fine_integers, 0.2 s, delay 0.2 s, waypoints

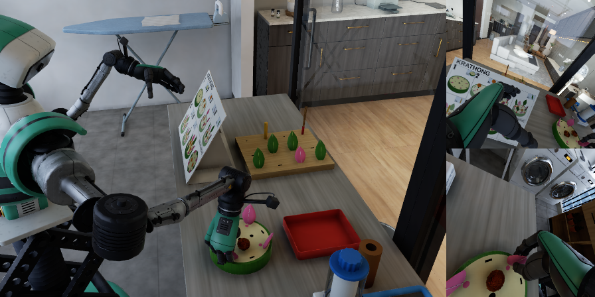R 330 -492 75, 23 22 -95, -85 -43 -31, 8, tips 16 34 125, 24 56 126, 7 57 125, -10 43 57, -22 41 52. L 502 8 325, -12 -85 -51, -99 13 2, 96, tips 15 12 123, 21 -106 124, 4 -106 125, -13 -107 122, -28 -104 102. Base. Camera -145 -1034 867, 55 64 -54, 75 -66 -3
32968,-49199,7459,-24201,14605,-1245,757,1550,3393,12478,2433,5585,12561,670,5715,12528,-972,4266,5721,-2159,4089,5242,50230,849,32489,14811,-16624,8185,9600,1504,1196,12309,2111,-10564,12424,398,-10618,12530,-1256,-10691,12154,-2811,-10439,10221,0,0,0

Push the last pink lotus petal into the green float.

32350,-50655,10459,-25088,12750,-943,3569,1549,2149,12480,2437,7254,12580,669,7246,12545,-967,4012,6314,-2163,3970,5769,50204,851,32506,14813,-16622,8194,9600,1502,1195,12310,2112,-10563,12425,398,-10616,12531,-1257,-10692,12153,-2812,-10438,10222,-40,3,-12
